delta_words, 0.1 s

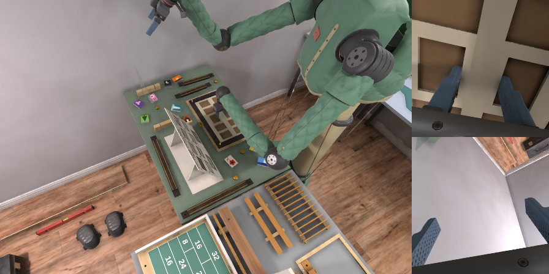R -235 590 981, -64 77 -3, 6 1 -100, 110. L 110 1248 1013, 1 100 1, -89 2 -45, 48. Base. Camera 1267, 0 83 56, 100 -1 0

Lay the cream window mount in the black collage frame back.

R right 0 L up 1 near 1 tipaway 0 open 10 B500500500
